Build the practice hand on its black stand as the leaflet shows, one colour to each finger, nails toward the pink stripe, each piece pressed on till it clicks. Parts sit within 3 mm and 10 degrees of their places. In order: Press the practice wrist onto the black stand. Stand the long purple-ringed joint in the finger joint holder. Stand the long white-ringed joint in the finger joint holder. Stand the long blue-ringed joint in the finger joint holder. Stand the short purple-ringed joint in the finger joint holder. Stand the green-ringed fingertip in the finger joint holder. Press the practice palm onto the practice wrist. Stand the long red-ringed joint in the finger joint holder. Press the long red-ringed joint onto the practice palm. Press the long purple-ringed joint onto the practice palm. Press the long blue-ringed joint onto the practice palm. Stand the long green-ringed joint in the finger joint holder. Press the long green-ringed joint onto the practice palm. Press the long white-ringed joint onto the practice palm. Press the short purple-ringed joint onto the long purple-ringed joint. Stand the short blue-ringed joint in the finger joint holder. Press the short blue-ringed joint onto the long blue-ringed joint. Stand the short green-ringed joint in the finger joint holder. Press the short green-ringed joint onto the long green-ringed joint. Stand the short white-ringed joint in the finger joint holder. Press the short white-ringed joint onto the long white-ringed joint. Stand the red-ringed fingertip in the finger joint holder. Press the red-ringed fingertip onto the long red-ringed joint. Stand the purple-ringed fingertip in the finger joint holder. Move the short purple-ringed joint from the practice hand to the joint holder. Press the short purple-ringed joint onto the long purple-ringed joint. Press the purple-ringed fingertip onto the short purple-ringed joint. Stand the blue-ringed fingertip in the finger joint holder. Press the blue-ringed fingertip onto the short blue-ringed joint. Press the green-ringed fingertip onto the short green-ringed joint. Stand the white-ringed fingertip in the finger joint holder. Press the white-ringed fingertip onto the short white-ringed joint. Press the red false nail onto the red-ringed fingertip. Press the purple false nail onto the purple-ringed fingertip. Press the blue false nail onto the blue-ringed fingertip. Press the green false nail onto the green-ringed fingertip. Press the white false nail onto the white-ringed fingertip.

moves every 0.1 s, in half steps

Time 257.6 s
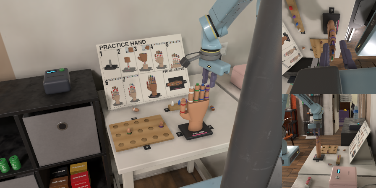C529 R556598437500600500552500414024e567499371

hold
hold
R503502498
R506506498500498500500
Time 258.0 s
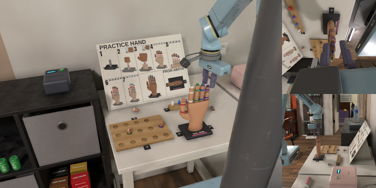C529 R557598436500600500552500414024e567499371

R506514498
R506522498
R503522498
R500514500
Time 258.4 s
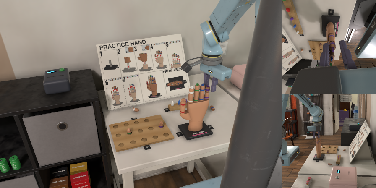C529 R558602436500600500552500415024e567500373

hold
R500502500
R500502500500500500485
hold
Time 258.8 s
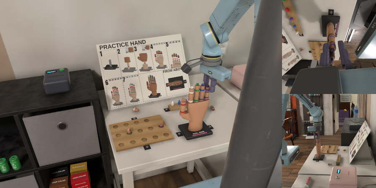C529 R557603436500600500552500415015e567500374

R500500500
hold
hold
hold
R500498500500500500490
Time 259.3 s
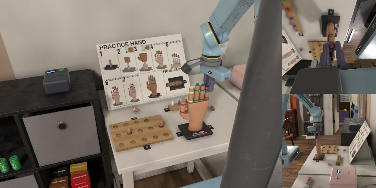C529 R558603436500600500552500415013e567500374

R500488500
R500478500
R500470500
R500476500
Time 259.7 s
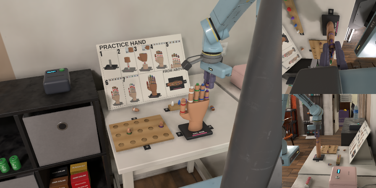C529 R557599436500600500552500415013e567499371

R500486500
hold
R500500500
hold
R500498500
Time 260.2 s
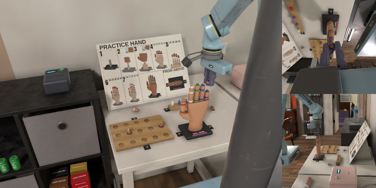C529 R558597436500600500552500415013e567499370

R500490500
R500476500
R497454499500494500500
R491440497500486500500
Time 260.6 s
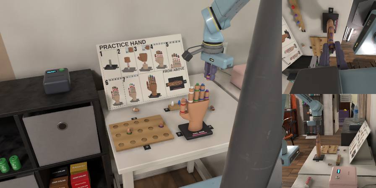C529 R557590436500600500555500417013e567498367

R480452491500470500500
R469476489500452500500
R461492487500434500500
R453498483500424500500
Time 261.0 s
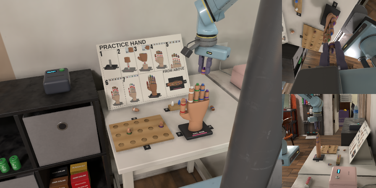C529 R550585433500600500584500445013e567497362

R452500481500422500500
R450500482500422500500
R450500482500420500500
R450504482502420499500
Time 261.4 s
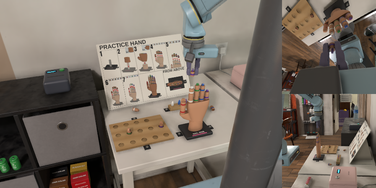C529 R539585429500600500600500503013e565497361

R450516482502420499500
R450532482500420500500
R450558482500420500500
R451580484500420500500
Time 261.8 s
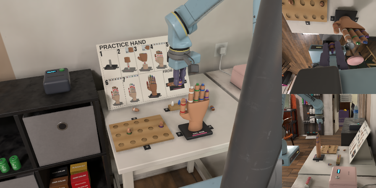C529 R528595425500600500580500559013e563498365

R450594482500420500500e484518568
R450600482500420500500
R453600483501422502500
R453602483501424502500
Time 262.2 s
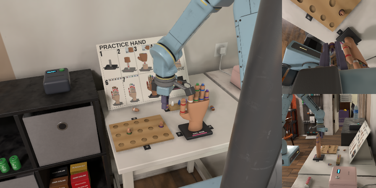C529 R518616421500600500532500595013e558503381

R458602487500434500500
R466600489500448500500
R478590493501466502500
R491572497503486501500
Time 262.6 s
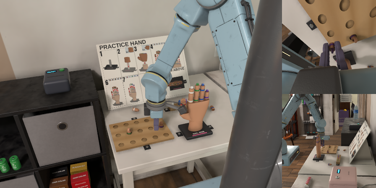C529 R511635419500600499499501600013e548513398

R497546499502496499500
R500524500
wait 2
R500500500
hold
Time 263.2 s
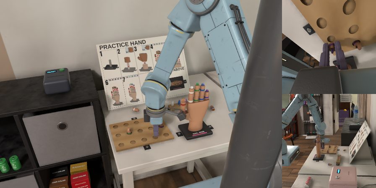C529 R511641419500600500497500600013e543517401

R500502500501500502500
R498502501501500504500
R497502499502500506500
R497506499502500506500
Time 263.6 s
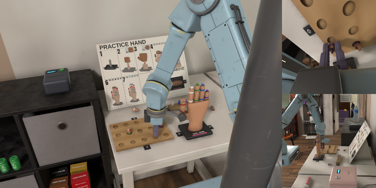C529 R511642419497600501497499600013e543517401

R497510499502500506500
R499516498
R499518498501500502500
R500512500
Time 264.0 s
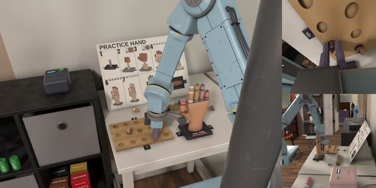C529 R510645419494600502497498600013e541518402

R501506502
hold
hold
hold
R500500500500500500512
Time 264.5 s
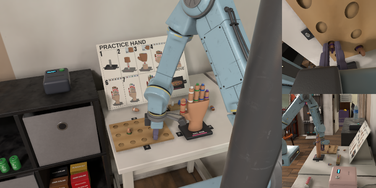C529 R511646419494600502497498600013e541519403

hold
hold
hold
hold
R499500496
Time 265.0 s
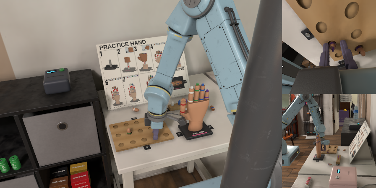C529 R511646419494600502497498600025e541519403

hold
R499494496
R501484497500502500500
R500460500500508500500
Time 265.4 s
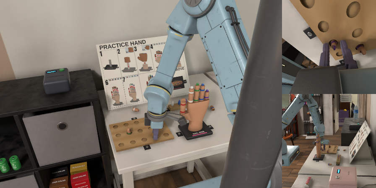C529 R511644418494600502498498600025e541518401

R501436502500518500500
R501414502497538499500
R499404503496558501500
R501406504496570501500
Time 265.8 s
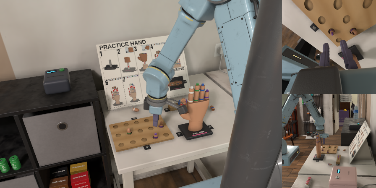C529 R511627419495600502526499597025e551508390

R501414504496578501500
R499438503494580502500
R499462503496580501500
R499482506496580501500
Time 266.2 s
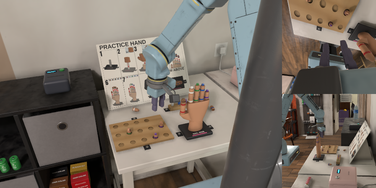C529 R511613419496600502576502565025e554503378

R499494506496580501500
R502500506496580501500
R501502504497580499500
R501500504497580499500
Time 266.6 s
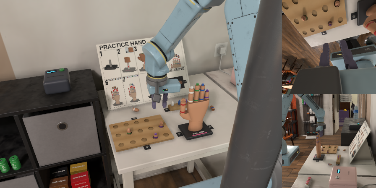C529 R511612420497600501600503509025e551502377

R501500504497580499500
R501500504497580499500
R499500506497580499500
R499502506497580499500
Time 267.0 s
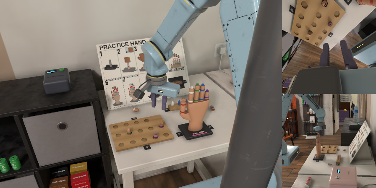C529 R511612422498600501587502450025e548503376

R501508504497580499500
R501528504497582499500
R501550504498580501500
R501576504500576500500
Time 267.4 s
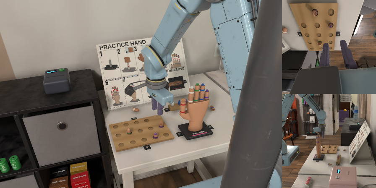C529 R511616422499600500548501412025e542505378

R501588504499566498500
R499588503499550498500
R501578502500532500500
R500550500
